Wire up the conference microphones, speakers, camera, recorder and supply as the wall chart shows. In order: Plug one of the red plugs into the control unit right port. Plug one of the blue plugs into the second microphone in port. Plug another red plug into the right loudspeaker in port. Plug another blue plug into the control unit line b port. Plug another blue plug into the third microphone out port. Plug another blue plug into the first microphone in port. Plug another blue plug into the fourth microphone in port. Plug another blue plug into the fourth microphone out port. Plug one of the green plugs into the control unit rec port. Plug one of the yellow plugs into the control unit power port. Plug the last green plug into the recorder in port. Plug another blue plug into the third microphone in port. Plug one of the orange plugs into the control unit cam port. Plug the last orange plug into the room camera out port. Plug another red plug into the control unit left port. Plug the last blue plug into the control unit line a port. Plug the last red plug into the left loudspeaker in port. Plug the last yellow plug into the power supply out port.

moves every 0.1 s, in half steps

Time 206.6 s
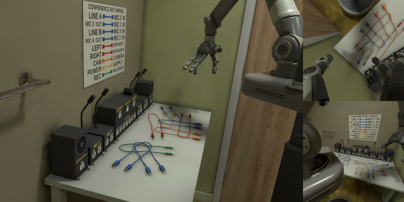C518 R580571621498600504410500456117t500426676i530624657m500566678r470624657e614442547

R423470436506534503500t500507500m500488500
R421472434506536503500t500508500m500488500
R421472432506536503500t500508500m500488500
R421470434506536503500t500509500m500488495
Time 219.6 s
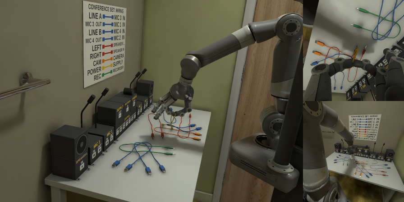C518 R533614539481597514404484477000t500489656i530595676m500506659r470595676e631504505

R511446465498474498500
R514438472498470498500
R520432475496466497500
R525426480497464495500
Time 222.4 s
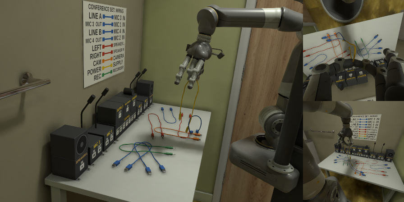C518 R547568525485599497448489415000t500489657i530595676m500507659r470595676e653505502

hold
hold
hold
hold
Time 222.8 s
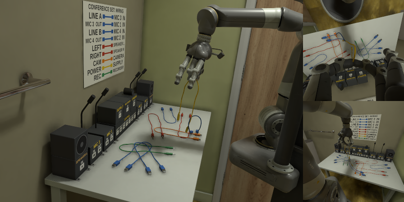C518 R547568525485599497448489415000t500489657i530595676m500507659r470595676e653505502

hold
hold
hold
hold
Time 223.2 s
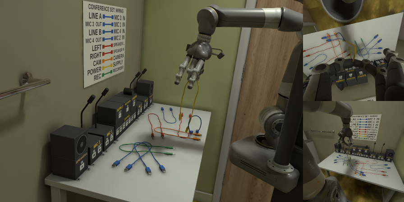C518 R547568525485599497448489415000t500489657i530595676m500507659r470595676e653505502

hold
hold
hold
hold
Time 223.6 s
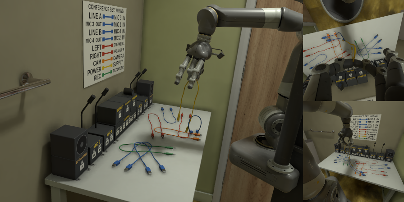C518 R547568525485599497448489415000t500489657i530595676m500507659r470595676e653505502

hold
hold
hold
hold
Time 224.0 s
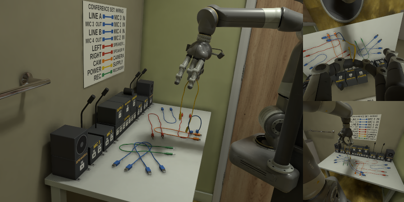C518 R547568525485599497448489415000t500489657i530595676m500507659r470595676e653505502

hold
hold
hold
hold
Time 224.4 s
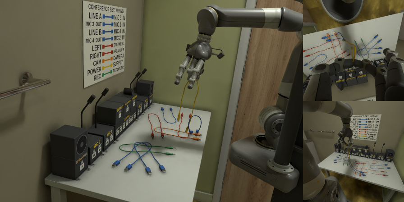C518 R547568525485599497448489415000t500489657i530595676m500507659r470595676e653505502

hold
hold
hold
hold
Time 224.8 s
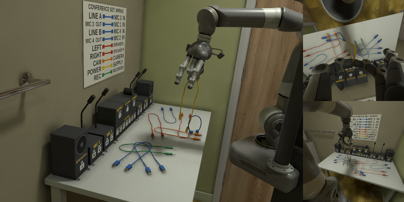C518 R547568525485599497448489415000t500489657i530595676m500507659r470595676e653505502

hold
hold
hold
hold
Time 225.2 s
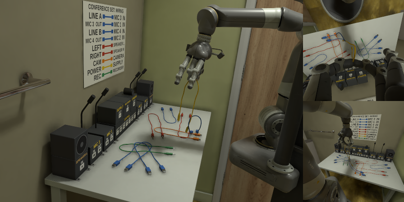C518 R547568525485599497448489415000t500489657i530595676m500507659r470595676e653505502

hold
hold
hold
hold
